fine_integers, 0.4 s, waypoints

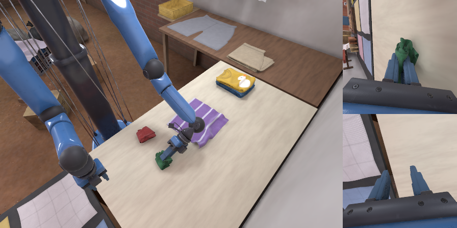R 470 -233 863, 0 0 -100, 1 100 0, 44. L 550 43 790, -15 -81 -57, 10 56 -82, 12. Base. Camera 833 -165 1566, -46 42 -78, 70 72 -2
46979,-23290,86302,128,31397,-47,4445,54960,4261,78982,-2483,-26993,14081,1240,0,0,0

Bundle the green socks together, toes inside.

46995,-23292,86294,254,31393,-74,4445,55060,4557,78868,-2478,-26972,14110,3440,-10,-37,-1
